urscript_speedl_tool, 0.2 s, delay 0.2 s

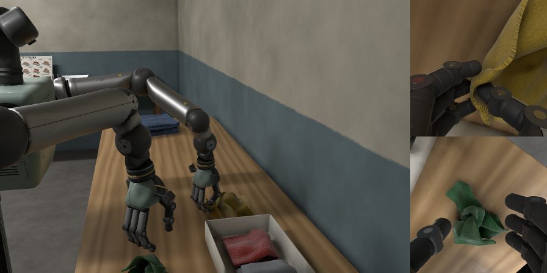R -114 472 779, 17 99 3, -64 13 -76, 56, tips 0 -38 145, 23 35 147, 0 35 147, -23 36 147. L 8 612 1186, 4 100 1, 85 -4 53, 4, tips 0 7 142, 23 -6 145, 0 -14 147, -23 -7 145. Base. Camera 674, 0 29 96, 100 0 0

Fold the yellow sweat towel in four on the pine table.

speedl(in_tool([-0.023, -0.036, -0.002, 0.09, 0.03, -0.17]), a=5) # right
rq_move(157) # right
set_thumb([0.000, 0.019, -0.001]) # right
set_index([0.000, -0.007, 0.001]) # right
set_middle([0.000, -0.007, 0.001]) # right
set_ring([0.000, -0.009, 0.001]) # right
speedl(in_tool([0.017, 0.030, -0.126, -0.14, -0.03, 0.18]), a=5) # left
rq_move(255) # left
set_thumb([0.000, 0.000, 0.000]) # left
set_index([0.000, 0.000, 0.000]) # left
set_middle([0.000, 0.005, 0.002]) # left
set_ring([0.000, 0.000, 0.000]) # left
set_base([0.000, 0.000, 0.00])
